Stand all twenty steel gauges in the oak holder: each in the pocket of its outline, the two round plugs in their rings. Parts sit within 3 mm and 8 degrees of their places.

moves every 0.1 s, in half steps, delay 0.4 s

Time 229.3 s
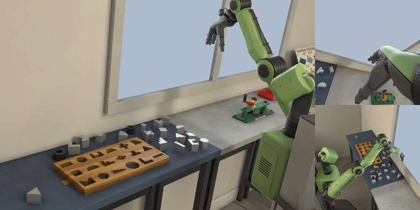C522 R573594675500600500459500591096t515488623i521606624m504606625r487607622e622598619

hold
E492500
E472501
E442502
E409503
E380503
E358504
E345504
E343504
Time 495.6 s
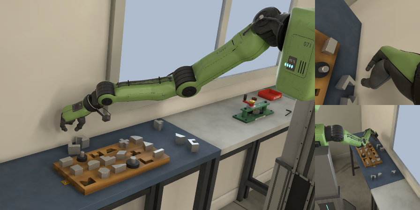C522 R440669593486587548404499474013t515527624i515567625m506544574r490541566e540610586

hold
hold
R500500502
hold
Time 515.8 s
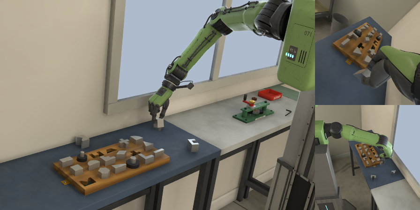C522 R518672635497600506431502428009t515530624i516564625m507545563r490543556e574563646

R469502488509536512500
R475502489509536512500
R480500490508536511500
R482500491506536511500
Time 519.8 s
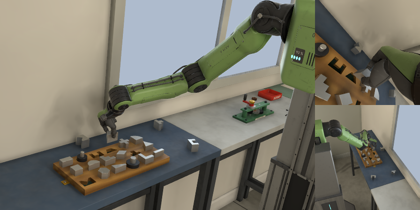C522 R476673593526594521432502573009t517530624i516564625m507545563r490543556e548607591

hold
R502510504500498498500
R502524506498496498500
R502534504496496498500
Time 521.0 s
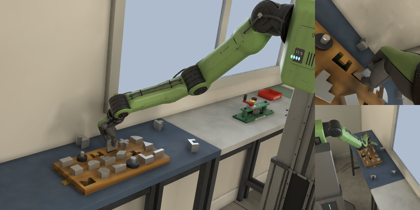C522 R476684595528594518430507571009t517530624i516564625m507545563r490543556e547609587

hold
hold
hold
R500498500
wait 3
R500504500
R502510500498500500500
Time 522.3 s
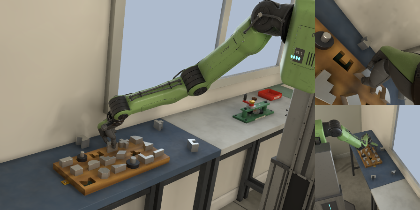C522 R476686595528595517430508571009t516530624i516564625m507545563r490543556e547609586

hold
hold
R502500500t500509498i501491498
Rt500499500i500499500
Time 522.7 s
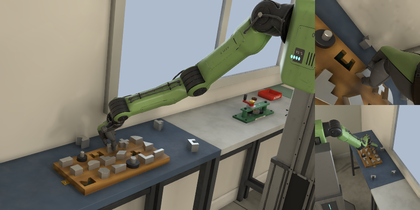C522 R476687595528595516430508571009t516530624i516564625m507545563r490543556e547609586

Rt500499500i500502500
Rt500498500i500503500
Rt500497500i500504500
Rt499494500i500506500m500499503r500499502
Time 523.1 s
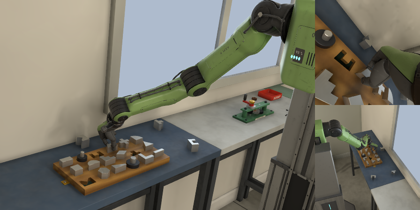C522 R476687595528595516430508571010t516530625i516564625m507545563r490543556e547609586

Ri499504500m500499507r500499505
Rm500498507r500497506
Rm500500506r500498506
Rm500500505r500499505
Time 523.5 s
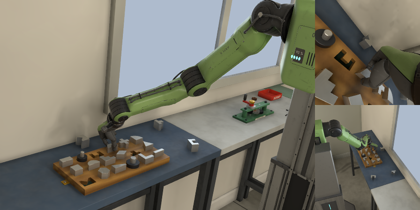C522 R476687595528595516430508571015t516526625i516568625m507545563r490543556e547609586

Rr500500504
hold
hold
hold
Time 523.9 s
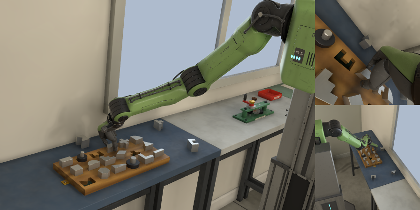C522 R476687595528595516430508571020t515522625i515571625m507543571r490540563e547609586

R500490498502500500500
R500472500504500500500
R502454502508502504500m499500501
R502440504508508508500
R504446506506516512500
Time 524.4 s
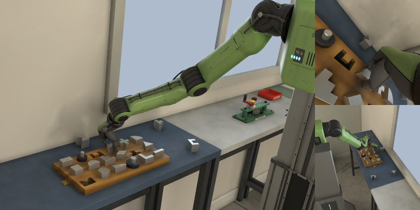C522 R476687595528595516430508571020t515522625i515571625m507543573r490540566e547609586

R504468510502524516500
R506490512499530520500
R506498514497532522500
R506500516497532522500
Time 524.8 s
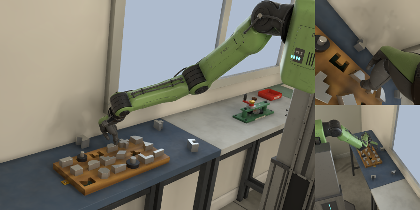C522 R476677596524595520433502574020t515522625i515571625m506543574r490540566e549608592

R506502514497530522500
R508504514497530522500
R508504514497532522500
R508504514497532522500
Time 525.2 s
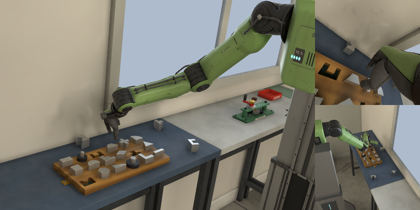C522 R477675598514598515451494587020t515522625i515571625m506543574r490540566e550607594

R508504514497530522500
R508504512497530522500
R510504512497532522500
R510504512499532522500
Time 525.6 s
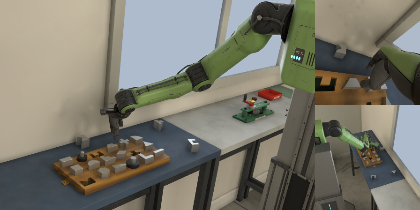C522 R478676601500599511474490596020t515522625i515571625m506543574r490540566e552608596

R510504512499530522500
R508504512499530524500
R508504510499530524500
R510504510499530524500
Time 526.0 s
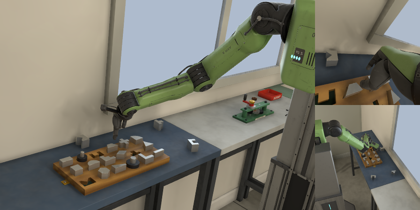C522 R479677603486598510498489599020t515522625i515571625m506543574r490540566e553608596

R510502510499530522500
R510502510499530522500
R508502508499528522500
R508502506498524518500
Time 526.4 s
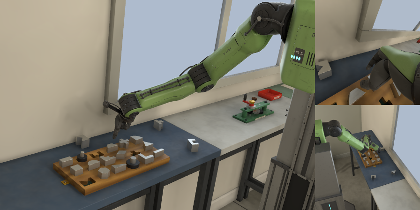C522 R480677606472595513522493597020t515522625i515571625m506543574r490540566e555609597

R504500504498518514500
R502500502500510508500
R502500502500504504500
hold
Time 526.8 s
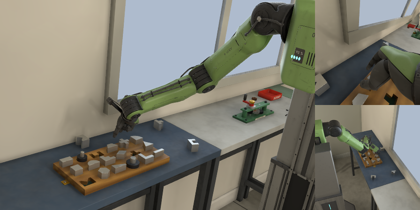C522 R482678608460589520543499590020t515522625i515571625m506543574r490540566e555609597

hold
hold
B500500496
B500500485
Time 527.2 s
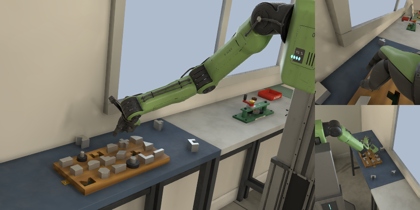C522 R483678609456587522549502587020t515522625i515571625m506543574r490540566e556610597

B500500469
R500500502 B500500453
R502500504 B500500441
B500500432
B500500429
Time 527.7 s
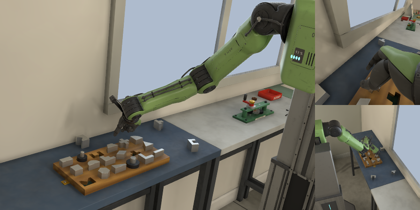C522 R484678613457587524551502586020t515522625i515571625m506543574r490540566e558609600

R500500500500502500500 B500500429
B500500434
B500500442
B500500455
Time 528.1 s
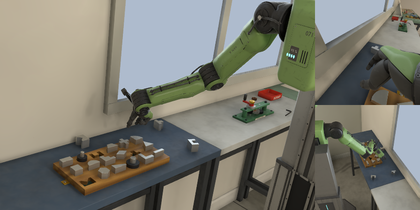C522 R498678635461587530563502577020t515522625i515571625m506543574r490540566e567609610

R499498498 B500500470
R498498496 B500500486
R497498495500498500500
hold
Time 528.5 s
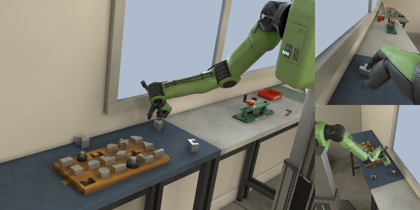C522 R521678663469587538579502561020t515522625i515571625m506543574r490540566e585609623

hold
hold
hold
R498510505498502501500t500497500i500504500
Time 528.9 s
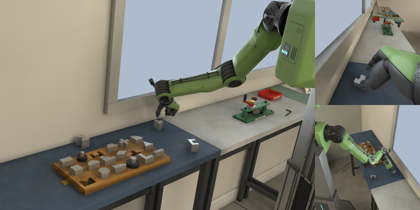C522 R526678666470587538581502559020t515522625i515571625m506543574r490540566e587610625

R496520511497504499500
R494530514496504500500
R495536516495502503500
R499538512495500503500
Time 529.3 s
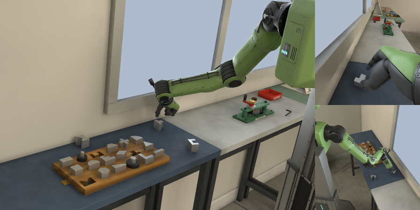C522 R526678666470587538581502559020t515522625i515571625m506543574r490540566e587610624

R500536504495500503500
R500528500494500501500
R499518498
hold
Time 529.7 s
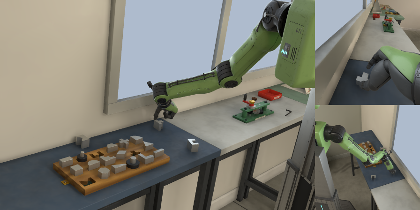C522 R525685670470588536582505557025t515519625i515575626m506543574r490540566e582610621

R500502500
hold
hold
Rt500506500i500496500
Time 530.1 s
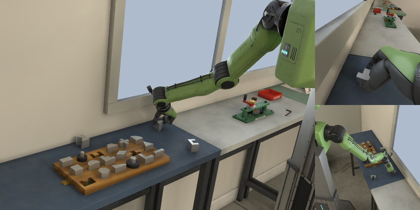C522 R525690670469589533582507557025t515519625i515575626m506543574r490540566e579610619

Rt500507500i500495500
Ri500495500
Rt500501500i500495500
Ri500495500
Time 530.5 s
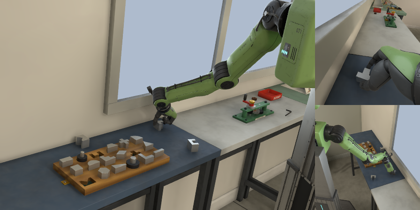C522 R525690670469589533582507557024t515520625i515575626m506543574r490540566e579610619

Rt500502499i500498499
Rt500510498i500493498m500500499r500500499
Rt501517495i501487496m501500497r500500497
Rt502520494i502482495
Rt502518495m500500497r500500497
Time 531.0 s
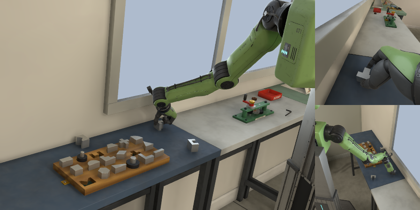C522 R525690670469589533582507557017t515524625i516569625m506543574r490540566e579610620

Rm500500497r500500497
Rm500500497
Rm500500497r500500497
hold
R499496498m500500497r500501497
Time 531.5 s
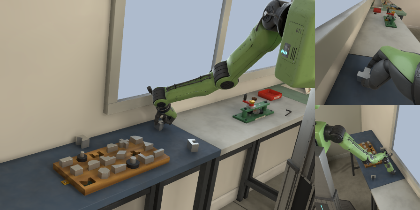C522 R525690670469589533582507557014t515527624i515569625m506543571r490540562e579610620

R499482498502500499500
R499462498506500499500m500500497r500501498
R501436497512500497500
R499416494513498496500
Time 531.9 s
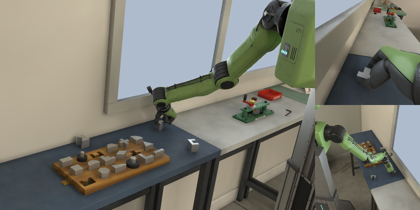C522 R525690670469589533582507557014t515527624i515569625m506543567r490540559e580610620

R496424487509488496500m500501498r500501499
R493446481505478496500
R490474476498470496500
R489490472496464497500
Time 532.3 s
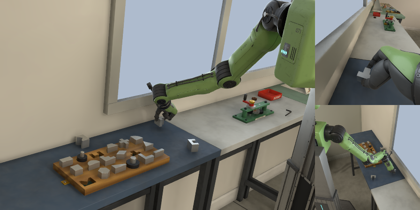C522 R525680670471588538582502557014t515527624i515569625m507543564r490541557e584609624

R489500468495462498500
R489502468495462498500
R488502466495462498500
R490504465495462498500
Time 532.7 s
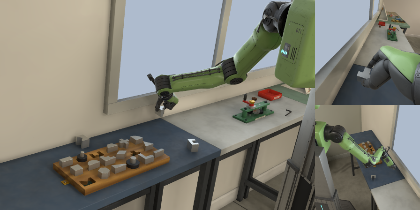C522 R523671665467588534571499571014t515527624i515569625m507544563r490542556e591607629

R489504463496462500500
R489504463496462500500
R490502462496462500500
R492502461496462500500
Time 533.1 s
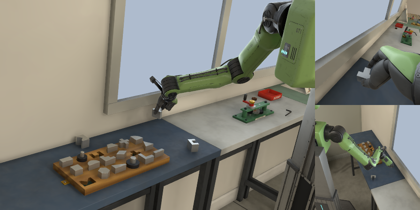C522 R521671659461590522551501586014t515527624i515569625m507544563r490542556e596607631

R493502459496462500500
R492502457496462500500
R492500457497462499500
R492498457498462501500
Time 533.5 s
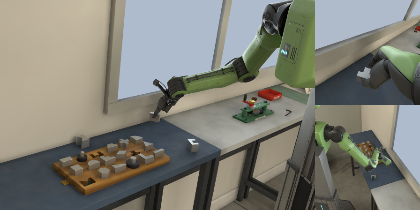C522 R518672650458590506522504597014t515527624i515569625m507544563r490542556e603605634

R494498456498462501500
R496498455498462501500
R498498454499462503500
R498498454499462503500
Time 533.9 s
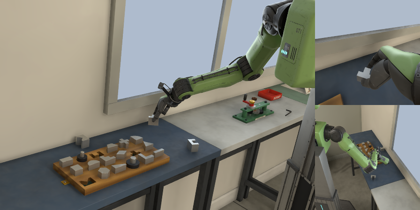C522 R516673642458591493497506600014t515527624i515569625m507544563r490542556e606604635

R500498455499464503500
R501498457499468503500
R501498466499474503500
R502498477501482502500
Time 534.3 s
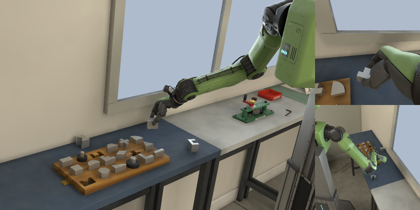C522 R515672632461590481470507595014t515527624i515569625m507544563r490542556e609602636

R503498487
hold
hold
hold
